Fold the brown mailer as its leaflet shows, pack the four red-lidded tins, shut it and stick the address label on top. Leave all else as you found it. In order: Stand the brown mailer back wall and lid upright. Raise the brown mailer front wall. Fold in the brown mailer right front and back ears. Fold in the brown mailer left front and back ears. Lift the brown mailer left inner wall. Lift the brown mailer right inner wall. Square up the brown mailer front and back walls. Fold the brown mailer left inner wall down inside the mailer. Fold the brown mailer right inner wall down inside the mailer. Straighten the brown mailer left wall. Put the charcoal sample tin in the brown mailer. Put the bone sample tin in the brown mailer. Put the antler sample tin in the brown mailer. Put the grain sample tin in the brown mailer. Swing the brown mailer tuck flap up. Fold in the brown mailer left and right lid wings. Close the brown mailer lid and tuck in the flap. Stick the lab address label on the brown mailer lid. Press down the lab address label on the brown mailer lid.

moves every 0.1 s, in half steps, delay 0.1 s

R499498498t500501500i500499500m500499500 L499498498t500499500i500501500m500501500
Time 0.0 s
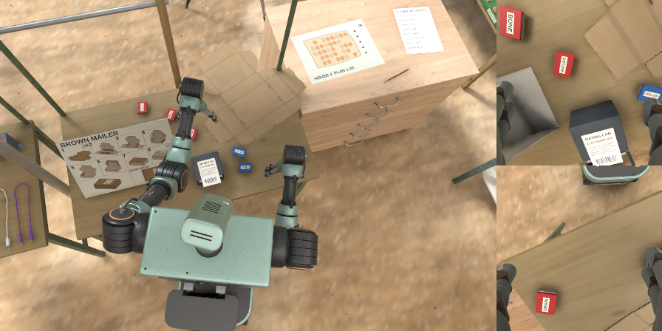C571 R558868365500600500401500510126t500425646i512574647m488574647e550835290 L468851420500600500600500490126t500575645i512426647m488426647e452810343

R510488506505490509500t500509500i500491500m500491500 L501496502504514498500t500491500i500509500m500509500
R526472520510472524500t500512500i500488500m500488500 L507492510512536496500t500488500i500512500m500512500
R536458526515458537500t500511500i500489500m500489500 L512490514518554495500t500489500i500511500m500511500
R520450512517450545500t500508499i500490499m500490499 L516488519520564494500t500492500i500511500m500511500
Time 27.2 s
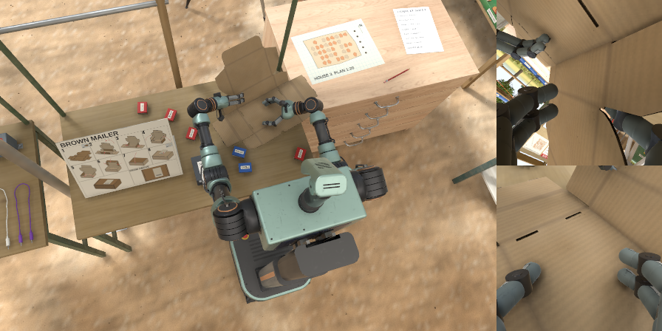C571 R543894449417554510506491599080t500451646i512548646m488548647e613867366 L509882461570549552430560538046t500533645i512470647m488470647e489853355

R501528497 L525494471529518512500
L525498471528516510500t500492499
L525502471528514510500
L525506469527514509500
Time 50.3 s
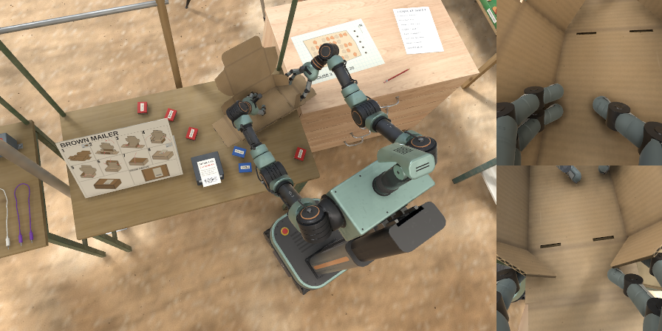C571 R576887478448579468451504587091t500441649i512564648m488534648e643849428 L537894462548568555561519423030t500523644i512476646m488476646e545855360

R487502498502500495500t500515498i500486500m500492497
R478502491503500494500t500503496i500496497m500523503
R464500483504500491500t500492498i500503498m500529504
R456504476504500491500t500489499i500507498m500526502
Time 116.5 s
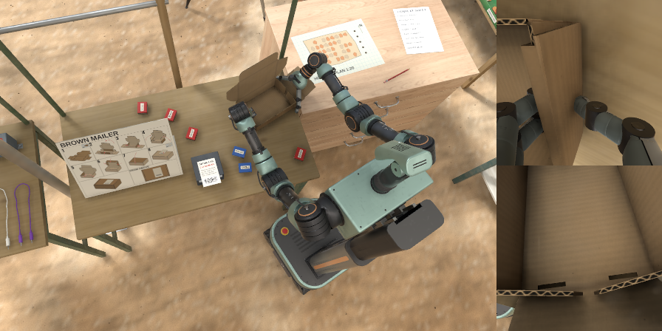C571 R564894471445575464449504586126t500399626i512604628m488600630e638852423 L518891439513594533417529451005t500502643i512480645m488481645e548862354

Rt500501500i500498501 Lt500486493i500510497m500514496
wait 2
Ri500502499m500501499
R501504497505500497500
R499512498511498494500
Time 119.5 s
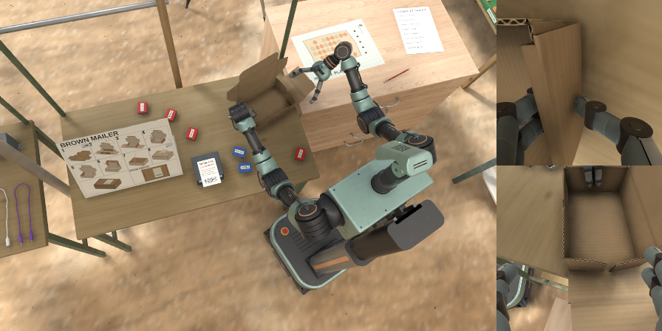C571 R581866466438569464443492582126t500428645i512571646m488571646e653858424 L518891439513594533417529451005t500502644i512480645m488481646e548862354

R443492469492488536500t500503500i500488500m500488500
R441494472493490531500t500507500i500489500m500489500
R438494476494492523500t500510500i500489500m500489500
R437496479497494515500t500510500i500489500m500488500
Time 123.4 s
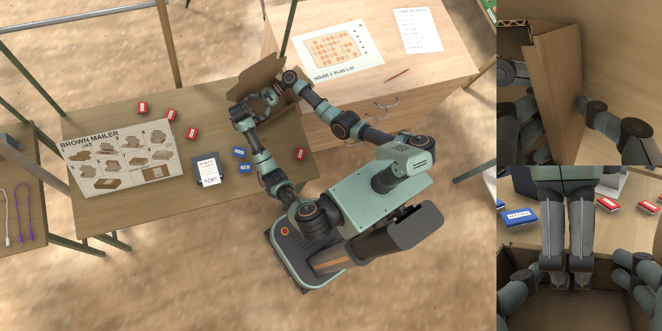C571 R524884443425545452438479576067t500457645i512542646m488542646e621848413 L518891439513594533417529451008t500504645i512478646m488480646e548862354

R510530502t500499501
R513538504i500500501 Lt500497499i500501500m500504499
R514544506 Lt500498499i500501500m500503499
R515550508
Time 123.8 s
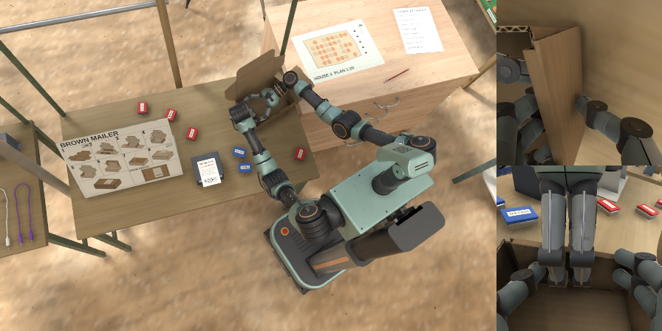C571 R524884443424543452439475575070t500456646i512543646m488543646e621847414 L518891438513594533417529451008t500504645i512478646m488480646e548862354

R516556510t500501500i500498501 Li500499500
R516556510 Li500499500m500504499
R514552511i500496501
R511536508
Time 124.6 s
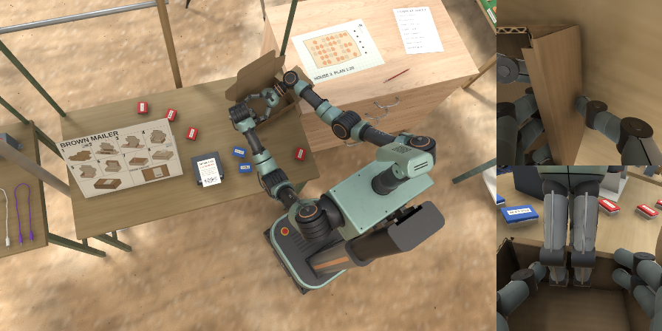C571 R524884444424544452438476575069t500457646i512542647m488542647e622848413 L518891439513594533417529451008t500503645i512477646m488480646e548862355

R524468512i500496500
R541458522i500501500
R548452527i500502499
R552450531i500503499
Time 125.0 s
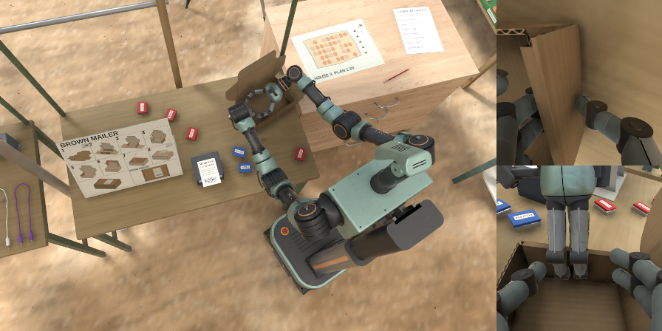C571 R529878447425546452438479576067t500457646i512540647m488542647e624850413 L518891439513594533417529451008t500503645i512477646m488480646e548862355

R553452533
R536468522
hold
hold
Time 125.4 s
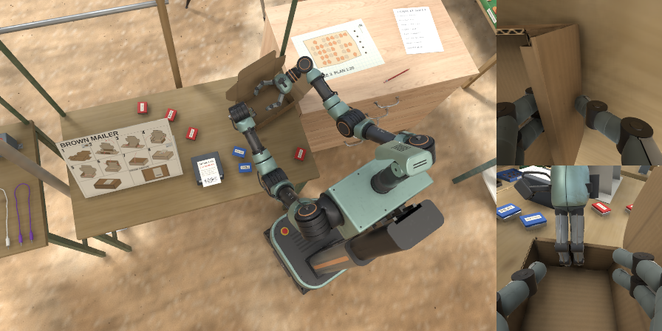C571 R538870453425546452438480576068t500457646i512542646m488542647e629851417 L518891439513594533417529451008t500504645i512477646m488480646e548862354

hold
hold
hold
R538484525527490504500t500508500i500492500m500492500 Lt500499500m500502500
R572470553556482507500t500503499i500498500m500498500 L503498501t500499500m500500501
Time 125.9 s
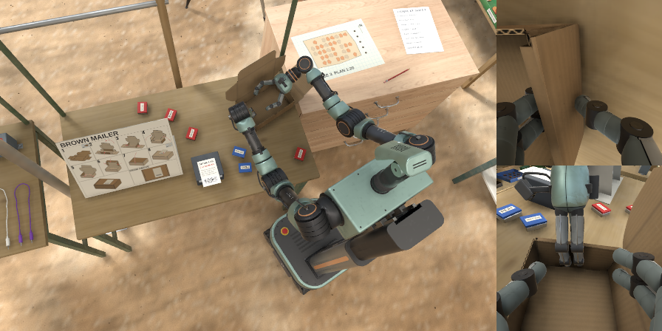C571 R538870453425546452438480576068t500457646i512542646m488542647e629851417 L518891439513594533417529451008t500504645i512477646m488480646e548862354

R591460567570476509500t500512498i500491499m500491499 L508498507500496500500t500502500i500498500m500499500
R590462566569476507500t500505500i500495500m500495500 L511496512500492500500t500503500i500497500m500497500
R591462567572476508500t500505500m500495500 L510480511t500504500i500495500m500496499
R590466564569476507500t500502500 L505462504t500512500i500494500m500494500
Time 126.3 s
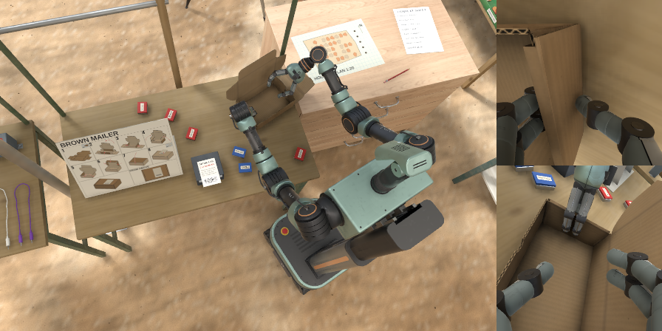C571 R554864465429561464431448550051t500467645i512535646m488535646e636852422 L519891440513594533419529449011t500505645i512476646m488478647e549862355

R593472567567472508500t500513498i500491499m500491499 L499448498499500498500t500516500i500497500m500497500
R595482570563468508500t500501500i500498500m500498500 L495444498497500495500t500513500i500501500m500501500
R598500575553458506500t500504499i500495499m500495499 L490446498495500491500i500504500m500504500
R598516575545450504500t500494502i500502501m500502501 L488456495491500491500i500506500m500505500
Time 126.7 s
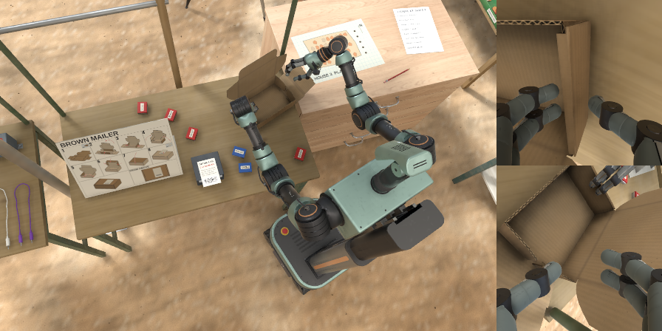C571 R572859480430570482429430507038t500474644i512529646m488529646e648852427 L519882441514594532420530448030t500520645i512472646m488474647e548858358

R599528577538446500500t500496501 L484476490487500493500i500506500
R597534574536446499500 L482496487485500497500
R585544564532452501500m500501500 L487510489488500499500
R570560552528460501500 L496516493491500500500
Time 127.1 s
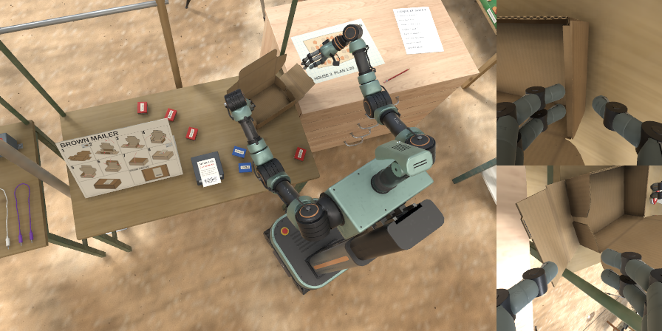C571 R595865498437574477437434458045t500469646i512531647m488530647e658839438 L516877440518596524421528445026t500522645i512479646m488479647e542852362

R542580528518476500500 L501518497
R516592510 L502520499497500499500
R499592494 L501526497
R492574493 L501532497496498500500i500499502
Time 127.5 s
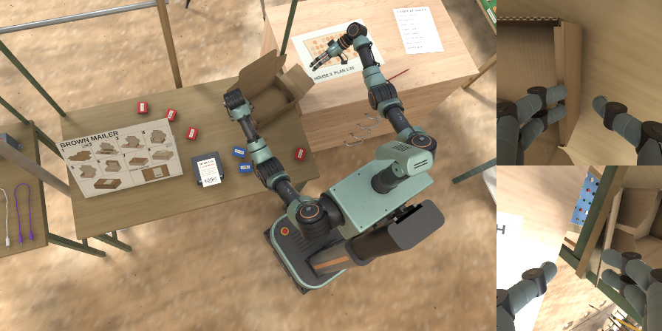C571 R603880503440576476445439443045t500468646i512531647m488531647e658836440 L516879439518596521421527445026t500522645i512480645m488479647e542851362

R493544495 L501532497
R495516498 Li500499503
L498526496
L498522496i500499504m500500501
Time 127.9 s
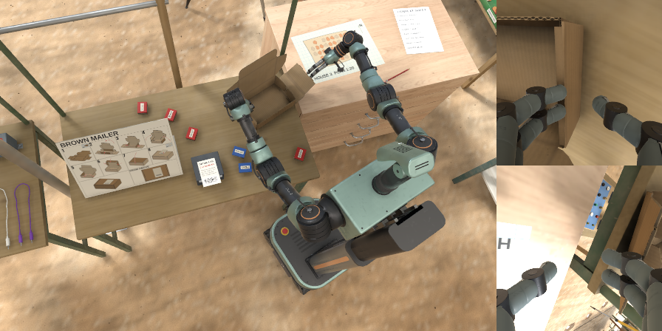C571 R602890502440576476445439443045t500468646i512531647m488531647e656836439 L516879440519596521422528444026t500522645i512479645m488479646e541850362

L498520496i500499504
R497498499
L500522496497500504500
Li500499503
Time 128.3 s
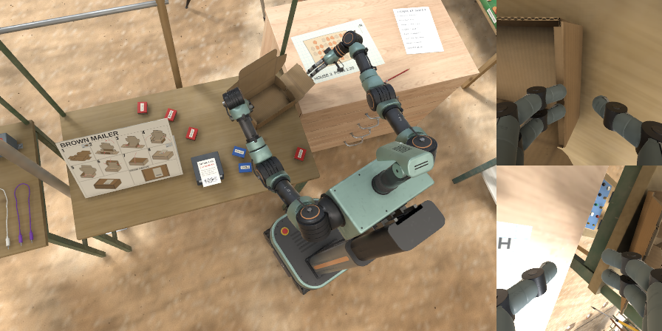C571 R602890502440577476445439443045t500468646i512531647m488531647e656836439 L516879439519596520422528444026t500522645i512479646m488479647e541850363

hold
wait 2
R497500499
R495500498
hold
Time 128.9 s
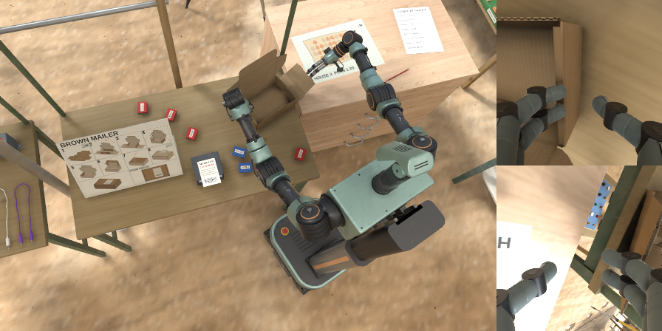C571 R602890502440577476444439443045t500468646i512531647m488531647e656836440 L516879439519596520422527444027t500522645i512479646m488479647e541850363

hold
hold
R485498488504500500500
R467496475508500503500
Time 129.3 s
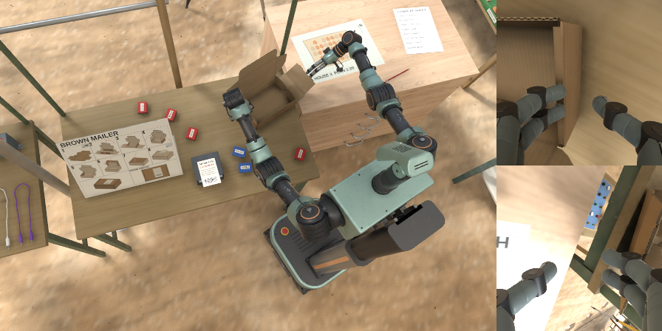C571 R601890502440577477444439443045t500468646i512531647m488531647e656835440 L516879439519596520422527444027t500522645i512479646m488479647e541850363

R456494464505498509500
R456488467498496514500 Li500499503
R455484469494494519500
R455480469490494523500
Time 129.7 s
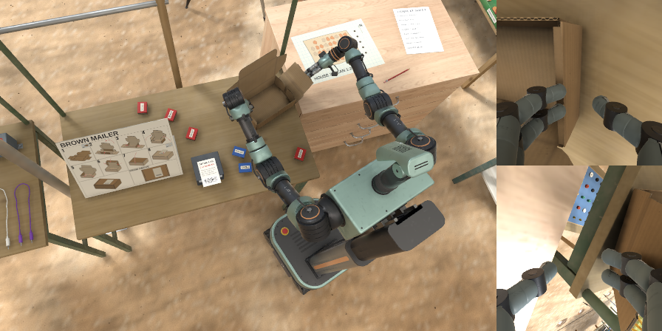C571 R593888496436573477450437441045t500468646i512531647m488531647e656845434 L516879439519596520422527444027t500522645i512479647m488479647e541850363

R454480468489494522500
R454482468488494520500
R450482465488494515500
R451482467487494514500 L501524497
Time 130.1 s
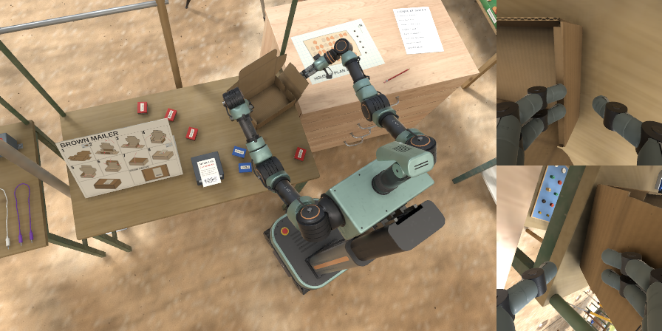C571 R583884490427560469462426445045t500468646i512531647m488531647e654846433 L516879439519596520422527444026t500522645i512479647m488479647e541850363

R450484465487494509500 Li500499502
R455486465488496506500
R460490462489498501500m500501500
R464496460491500496500
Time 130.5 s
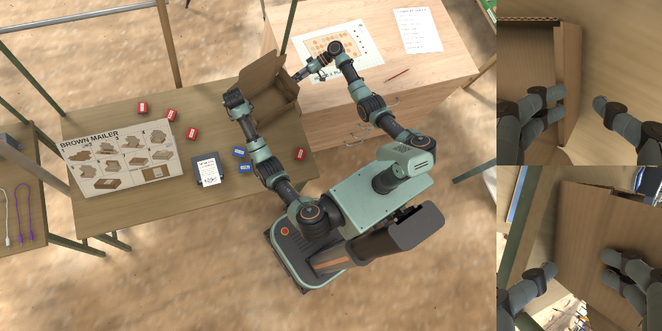C571 R574881482424553461469419450045t500468646i512530647m488530646e649846432 L516879439519596520421527444026t500522645i512479647m488479647e541850363

R468500465495500494500
R466502466500500491500i500505501
R466502470510504481500i500509502
R466500473520508469500i500511503 Li500496503
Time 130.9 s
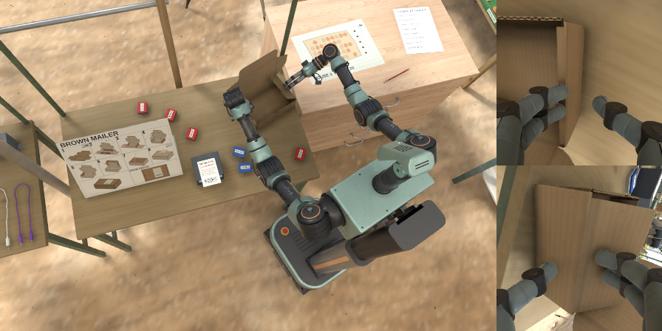C571 R569880476427556460465420452043t500468646i512526645m488531646e646849429 L516879440519596520421527444025t500522645i512481646m488479647e541850363

R472504481533512456500i500508502
R477510487539514448500
R481518490538514451500 Li500497503
R484522490532512458500t500503500i500498500m500498500
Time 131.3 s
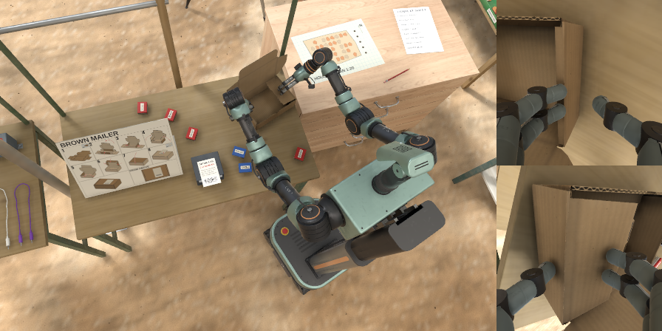C571 R564881473446582481440446441049t500467645i512536647m488531646e638854421 L516879439519596520421527444026t500522645i512479646m488479647e541850363

R490520494518506475500t500506499i500494499m500496499
R495512498508502489500i500493499
R497508499
Ri500495499
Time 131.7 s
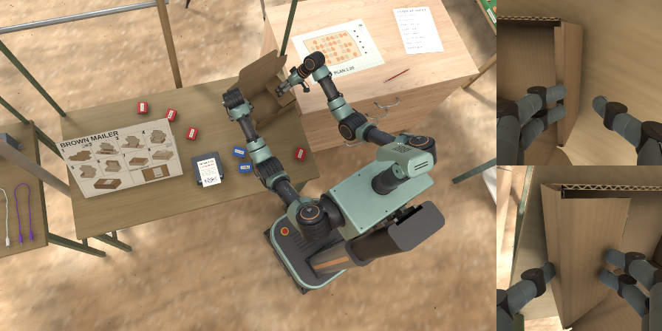C571 R563884473458591493430463438045t500468645i512533647m488528646e631855415 L515879439519596520422527444026t500522645i512479646m488479647e541850363

hold
Rt500504499i500498499
R497510504499500498500t500501500i500499500 Li500496502
R499514507501500497500t500499500i500501500m500501500
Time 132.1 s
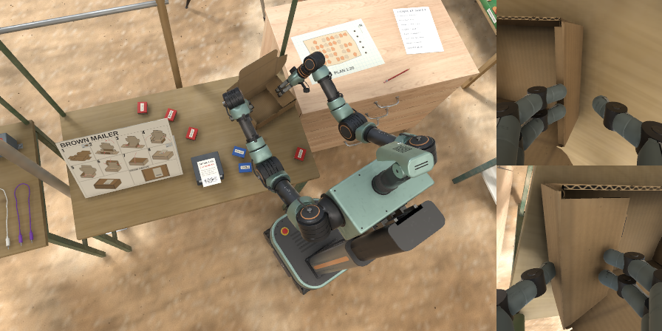C571 R563884473458591493430463438045t500468645i512533646m488527646e631855415 L515879439519596520421527444026t500522645i512479646m488479647e541850363

R501518511503500496500t500497500i500503500m500503500
R506516511503502496500 Li500497503
R510516511503502496500
R512516510503502494500
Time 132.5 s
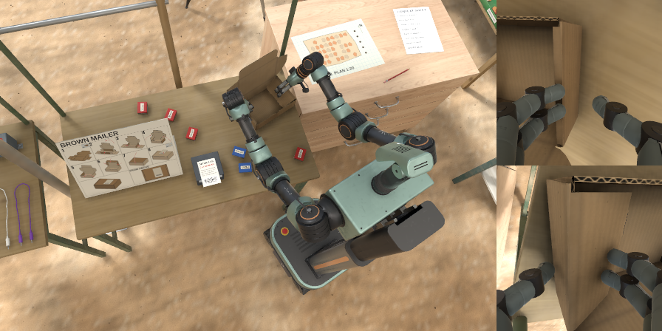C571 R564886475460591494429465438051t500466645i512537646m488531646e631854415 L515879439519596520422527444027t500522645i512478646m488479647e541850363

R511518508503502494500i500498501
R508518507504502495500m500498500 Li500498503
R505514506m500497500 Li500499503
R505508504501500497500i500497500m500496500
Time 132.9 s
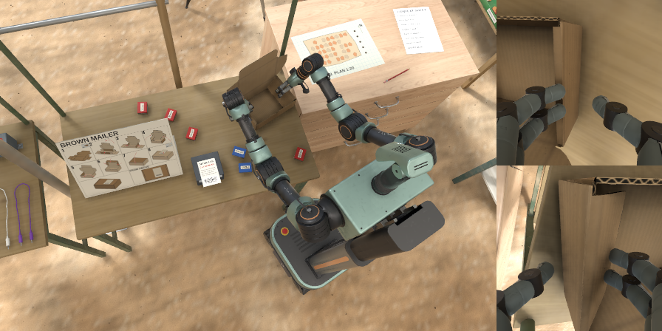C571 R565889476462593497428469438052t500465645i512537647m488532646e631855415 L515879439519596520422527444027t500522645i512478646m488479647e541850363

Ri500497500
Ri500497500m500496500
R501502502
Rt500500501m500499501
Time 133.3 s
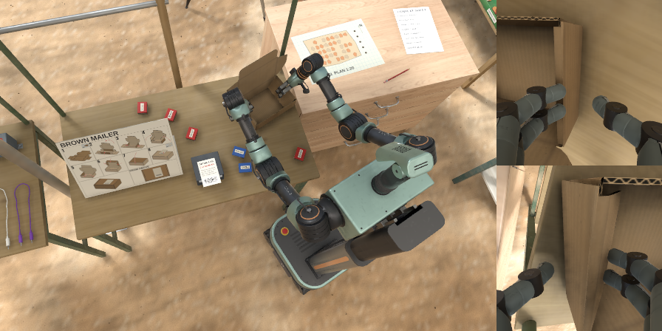C571 R566890476463593497428469438051t500465645i512536647m488531646e631855415 L515879439519596520422527444027t500522645i512478647m488479647e541850363

R495500496t500504501i500499500m500501501
R488496486
R490496485t500505500
R497500495t500505500i500500499
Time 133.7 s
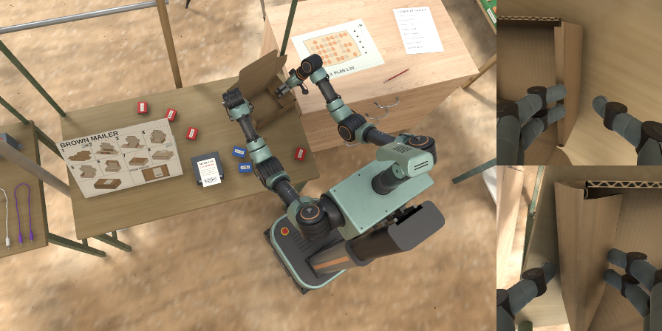C571 R564889474463593497428469438048t500469646i512536647m488532647e630856413 L515879439519596520422527444026t500522645i512479647m488479647e541850363

R505502504t500505500
R508502507t500505500
R508502507t500506498i500495499m500495499
R508504507i500494500
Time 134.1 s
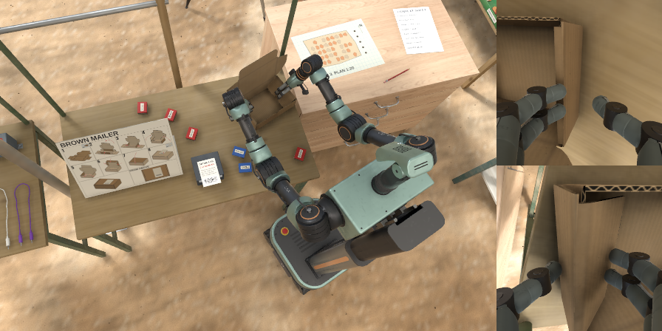C571 R565889475463593497428469438043t500475645i512537646m488533647e631856414 L515879439519596520422528444027t500522645i512479647m488479647e541850363

R507502505i500493500m500493499
R506502503t500502500
Li500499502
R504502503t500502500i500495499m500495499
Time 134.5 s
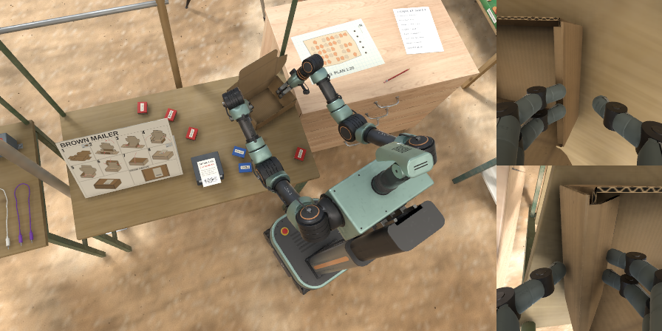C571 R566890475463593497428469438037t500478644i512534647m488531647e631856414 L515879439519596520422528444027t500522645i512478647m488479647e541850363

Ri500495499m500494499
Ri500494499
Rt500502499m500494499
Rt500503499i500494499m500493499
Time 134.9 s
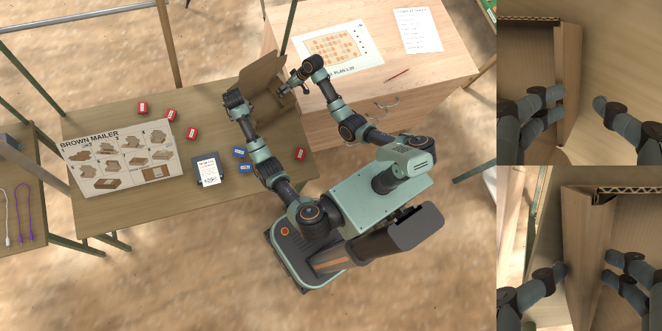C571 R566890475463593497428469438034t500480644i512533646m488529646e631856414 L515879439519596520422528444027t500522645i512478647m488479647e541850363

Rt500504499i500493499m500493499
R500500500t500504499i500493499m500493498 L501500502500500500500
Rt500505499i500493499m500492498
Rt500506499i500493499m500492499
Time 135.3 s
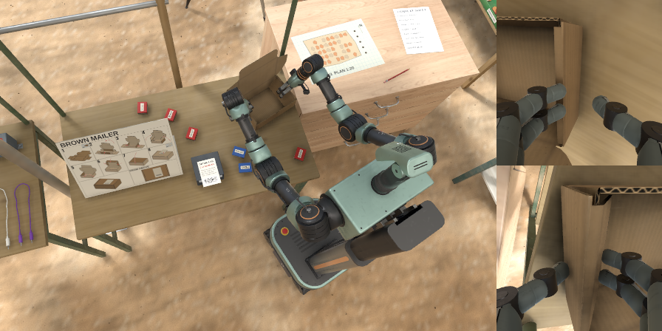C571 R566890476464593497427470438028t500482643i512529646m488526646e631856414 L515879440520596520422528445027t500522645i512478648m488479647e541850363

Rt500507498i500493499m500492499 L503502496i500501499
R501498497t500508498i500493499m500492499
Rt500510497i500493499m500491498
Rt500510497i500493499m500491498
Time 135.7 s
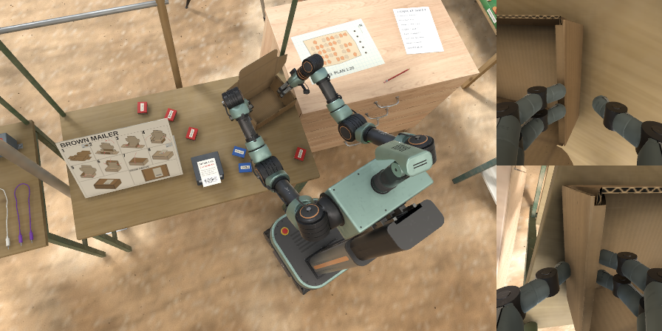C571 R566890476464593497427470438023t500484643i512525646m488522646e632856414 L515879440520596520422528445027t500522645i512479647m488479647e541850363

R501496497t500511496i500492498m500490497 L503514494499500503500
R502494499t500511496i500492498m500490497 L505524488498498505500
Rt500512496i500492498m500489497 L505528488
Ri500491498m500488497
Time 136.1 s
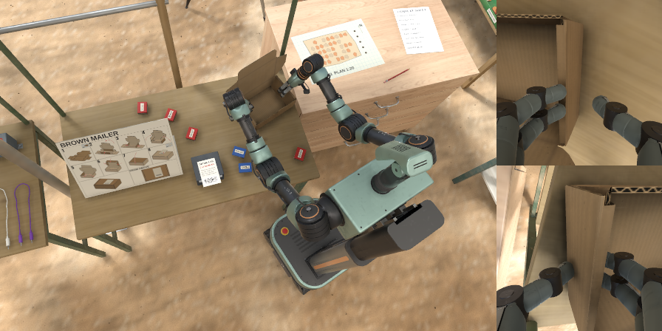C571 R566889476463593497428470438017t500488643i512523646m488521646e632856414 L515879439517596521422527444027t500522645i512479645m488479647e542851362

Rt500513495i500489497m500487496
Rt500514494i500488497m500485495
Rt500515493i500488496m500485495 Li500501502
R499502498503502496500 Lm500501499
R499504498507502492500 Li500501503
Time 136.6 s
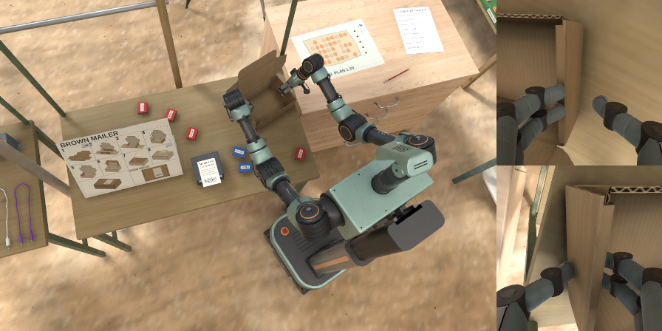C571 R566890476463593497428470438016t500488643i512522646m488520646e631856414 L515879439518596522422527444027t500522645i512478645m488478647e542851362

R497508499510504488500 Lm500502499
R497510499510504488500 Lm500501500
R499514498t500517492i500488497m500484495 Li500502503m500500501
R500518500t500520490i500486496m500483494
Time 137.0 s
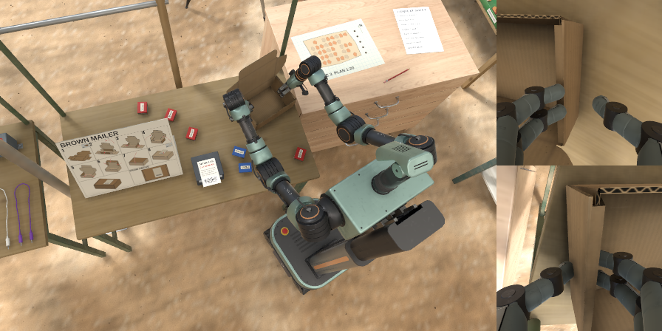C571 R566890476470595504424479438016t500487644i512521645m488519646e629856411 L515879439518596522422527444027t500522645i512477646m488480646e542851362

R500522500t500521489i500485496m500481494 L505526493495502503500i500503502
R500526500t500522488i500484495m500481493 Li500503502
R500520500497500499500m500480493 Li500503502
R500514500495498503500i500481494m500479492 Li500503502
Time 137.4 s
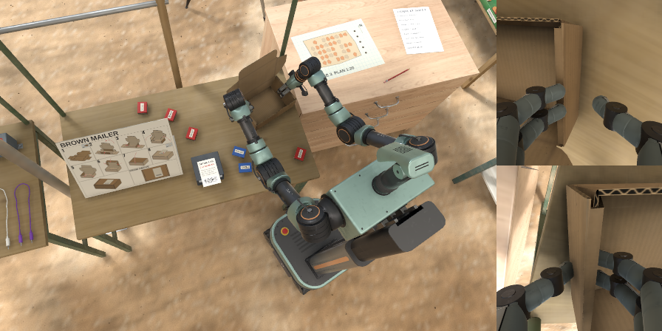C571 R566891476469595505424479438016t500488643i512521645m488520646e629856412 L515879438518596521422527444027t500522645i512478647m488479647e542851362

R503508501488496508500
R503502501487496514500
R503502501486496516500 Li500503502
R503500501486496516500
